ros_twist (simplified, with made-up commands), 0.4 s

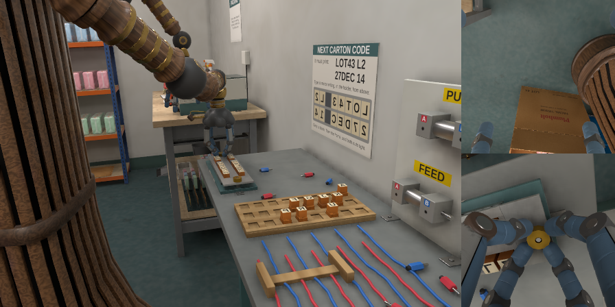R 363 470 870, 1 -1 -100, 76 65 0, 26, tips 0 -22 179, 24 0 179, 0 23 179, -23 0 179. L 211 744 1022, 0 0 -100, 93 -38 0, 195, tips 0 110 179, 110 0 179, 0 -110 179, -110 0 179. Base. Camera 413 -862 1271, -1 96 -30, 100 -1 -5

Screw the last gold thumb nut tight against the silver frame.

right_twist: {linear: {x: -0.001, y: 0.000, z: 0.000}, angular: {x: 0.00, y: 0.00, z: -0.24}}
right_gripper: {position: 0.021}
right_thumb: {thumb_x: 0.000, thumb_y: 0.008, thumb_z: -0.004}
right_index: {index_x: -0.012, index_y: 0.000, index_z: -0.003}
right_middle: {middle_x: 0.001, middle_y: -0.011, middle_z: -0.006}
right_ring: {ring_x: 0.013, ring_y: 0.000, ring_z: -0.005}
left_twist: {linear: {x: 0.000, y: 0.000, z: 0.000}, angular: {x: 0.00, y: 0.00, z: 0.00}}
left_gripper: {position: 0.195}
left_thumb: {thumb_x: 0.000, thumb_y: 0.000, thumb_z: 0.000}
left_index: {index_x: 0.000, index_y: 0.000, index_z: 0.000}
left_middle: {middle_x: 0.000, middle_y: 0.000, middle_z: 0.000}
left_ring: {ring_x: 0.000, ring_y: 0.000, ring_z: 0.000}
cmd_vel: {linear: {x: 0.000, y: 0.000}, angular: {z: 0.000}}
